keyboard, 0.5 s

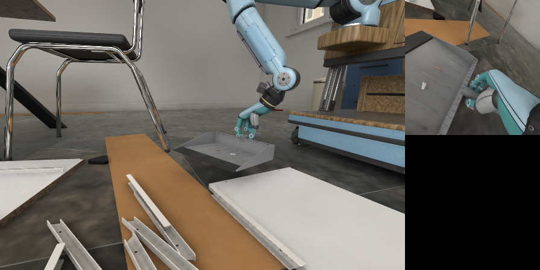R 161 168 734, -7 99 -9, -71 1 70, 16, tips 15 36 124, 23 68 124, 3 68 123, -9 31 80, -21 41 97. Camera 262, 0 21 98, 100 0 0

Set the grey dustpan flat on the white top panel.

> d9 r8 s44 k3 q8 x15
